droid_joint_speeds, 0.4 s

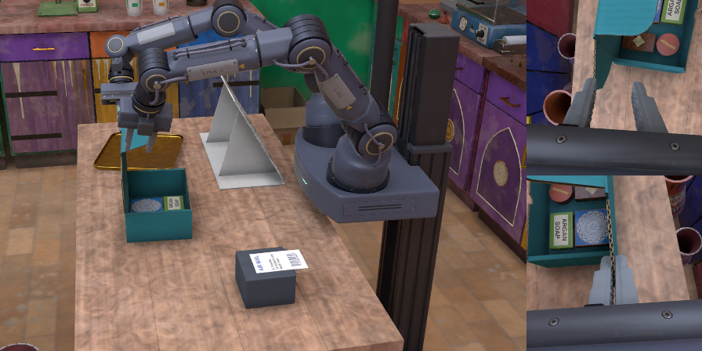R joints -10 61 -29 49 43 80 -105, 648 -102 192, 0 62 -79, 100 0 -1, 2. L joints 10 36 9 64 -1 70 -93, 609 231 281, 19 -39 -90, -98 -7 -18, 36. Torso joints 537. Base. Camera 596 1724 923, -16 -89 -44, -99 17 2

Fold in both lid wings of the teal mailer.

[0.00, -0.01, 0.00, 0.02, 0.00, -0.01, -0.01, 1.00, 0.24, 0.88, 0.14, -1.26, 0.30, 0.93, -0.23, 0.67, 0.001, 0.000, 0.000, 0.000]
